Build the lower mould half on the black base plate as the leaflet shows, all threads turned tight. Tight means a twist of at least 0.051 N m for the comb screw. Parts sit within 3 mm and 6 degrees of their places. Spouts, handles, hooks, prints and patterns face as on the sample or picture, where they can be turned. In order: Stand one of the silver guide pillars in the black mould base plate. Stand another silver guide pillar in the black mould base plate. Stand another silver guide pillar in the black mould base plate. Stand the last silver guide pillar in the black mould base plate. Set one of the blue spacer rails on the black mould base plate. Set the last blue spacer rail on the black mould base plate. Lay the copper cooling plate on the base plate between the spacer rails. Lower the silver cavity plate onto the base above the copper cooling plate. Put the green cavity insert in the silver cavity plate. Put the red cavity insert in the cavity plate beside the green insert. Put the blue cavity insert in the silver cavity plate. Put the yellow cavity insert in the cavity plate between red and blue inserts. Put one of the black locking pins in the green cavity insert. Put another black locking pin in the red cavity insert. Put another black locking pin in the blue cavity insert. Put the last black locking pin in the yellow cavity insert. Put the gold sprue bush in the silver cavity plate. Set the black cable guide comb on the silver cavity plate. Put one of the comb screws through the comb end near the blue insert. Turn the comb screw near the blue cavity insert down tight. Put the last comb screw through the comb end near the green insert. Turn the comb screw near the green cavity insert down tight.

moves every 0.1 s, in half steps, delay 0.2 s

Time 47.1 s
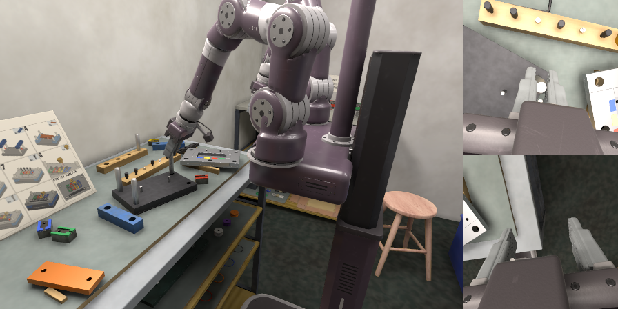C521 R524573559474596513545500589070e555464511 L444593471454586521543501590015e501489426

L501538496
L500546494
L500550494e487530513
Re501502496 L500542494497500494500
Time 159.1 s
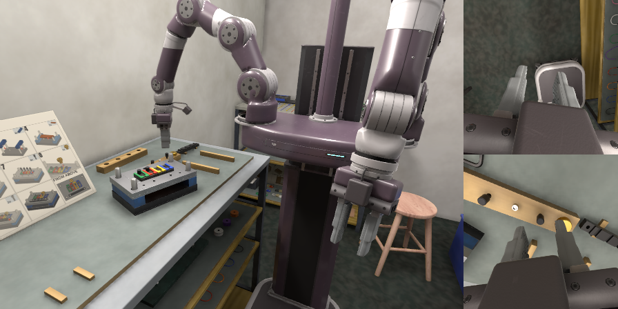C521 R436598509499600500488499599037e468480492 L550585349485598484429501570036e577469388

R502534500
R502518500
hold
hold
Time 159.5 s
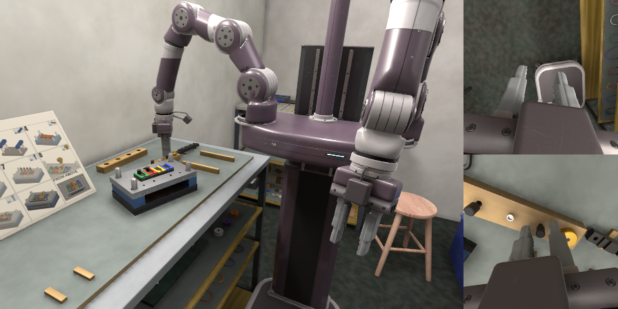C521 R436607509500600500488500599023e463486494 L549585349485598484429501570036e577469388

R504498499500500500483
R502498500
hold
hold
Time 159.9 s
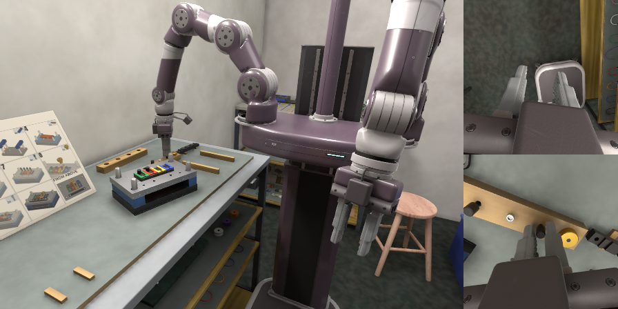C521 R436607509500600500488500599011e463487494 L550585349485598484429501570036e577469388

hold
R502498500500500502496
hold
R502498502500500500500
hold
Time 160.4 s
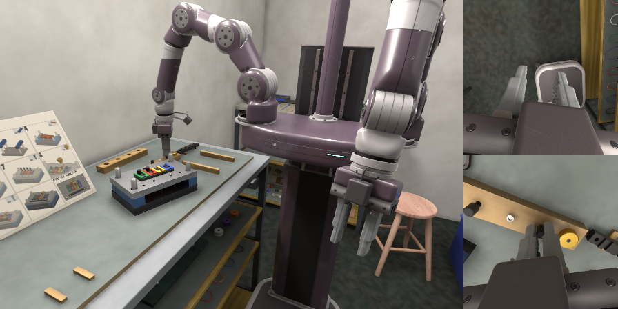C521 R436607509499600500488499599010e463487494 L550585349485598484429501570036e577469388

R502498500
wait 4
R502498498
hold
R502498500
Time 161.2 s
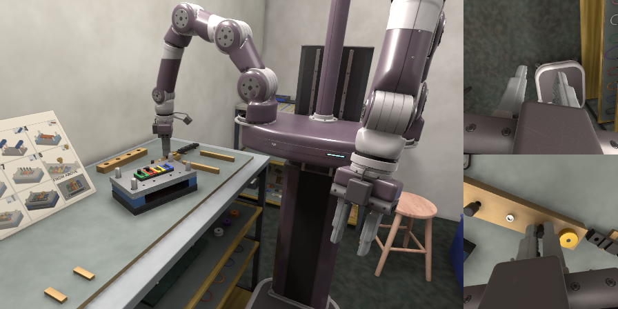C521 R436607509499600500488500599010e463487494 L550585349485598484429501570036e577469388

hold
R502486500
R502468500
R502444500
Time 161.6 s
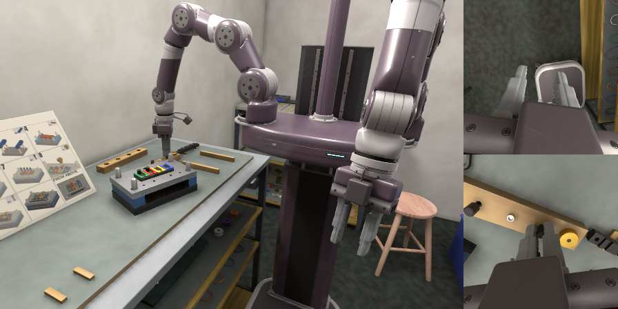C521 R436607509499600500488500599010e463487494 L550585349485598484429501570036e577469388

R502422500
R504410487
R508412466500502498500
R513430435500504498500
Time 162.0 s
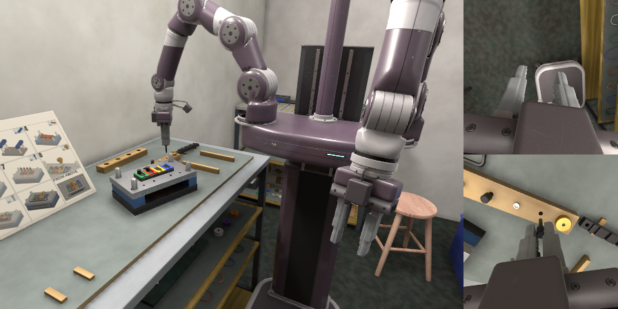C521 R436593508499600501488499599010e469479491 L550585349485598484429501570036e577469388

R519458401498508498500
R521478380498508498500
R522490374498508498500
R524500376498508498500
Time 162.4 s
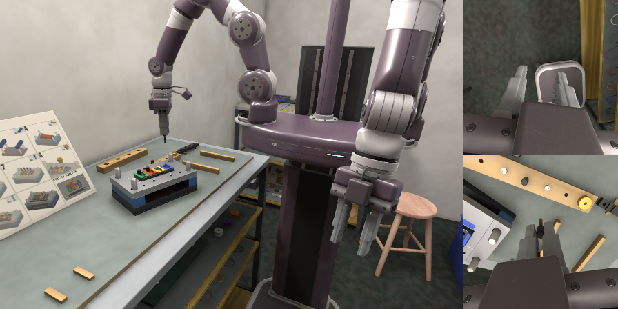C521 R439581492499600501492499600010e478468480 L550585349485598484429501570036e577469388

R523512380498508498500
R520518399498508500500
R515516426496506501500
R511512457
